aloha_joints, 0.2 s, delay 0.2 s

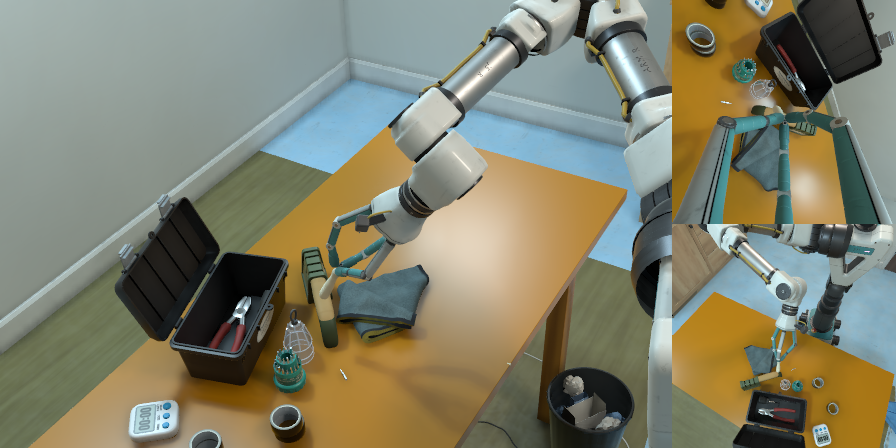R joints -41 121 50 131 -117 63 -39, 554 -222 183, 64 -2 -77, 34 -89 31, 4, tips 0 -6 199, 7 5 199, -8 5 199. Torso joints 255. Camera 132 695 1058, 33 -72 -62, -93 -35 -9
[-0.722, 2.115, 0.881, 2.287, -2.034, 1.104, -0.682, 0.02, 0.000, -0.006, 0.199, 0.007, 0.005, 0.199, -0.008, 0.005, 0.199, 0.255]

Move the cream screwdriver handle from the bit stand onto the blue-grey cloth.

[-0.627, 1.606, 0.683, 2.446, -2.381, 1.039, -0.939, 0.00, 0.000, -0.004, 0.198, 0.003, 0.003, 0.197, -0.004, 0.002, 0.197, 0.255]
